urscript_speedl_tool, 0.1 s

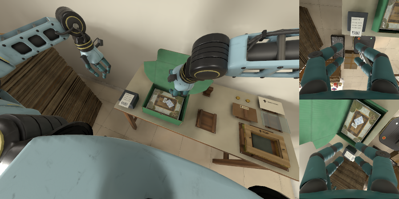R 106 334 264, -5 91 42, 10 42 -90, 25, tips 19 -21 131, 19 21 131, -19 21 131, -19 -21 131. L -242 373 374, 5 100 -2, 95 -6 -31, 25, tips 19 20 131, 19 -21 131, -19 -21 131, -19 20 131. Base. Camera 728, 0 87 50, 100 0 0

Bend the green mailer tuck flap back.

speedl(in_tool([0.033, -0.041, -0.001, -0.05, 0.05, 0.12]), a=5) # right
rq_move(198) # right
set_thumb([0.000, 0.000, 0.000]) # right
set_index([0.000, 0.000, 0.000]) # right
set_middle([0.000, 0.000, 0.000]) # right
set_ring([0.000, 0.000, 0.000]) # right
speedl(in_tool([0.083, 0.053, 0.022, -0.24, -0.12, -0.62]), a=5) # left
rq_move(198) # left
set_thumb([0.000, 0.000, 0.000]) # left
set_index([0.000, 0.000, 0.000]) # left
set_middle([0.000, 0.000, 0.000]) # left
set_ring([0.000, 0.000, 0.000]) # left
set_base([0.000, 0.000, 0.00])
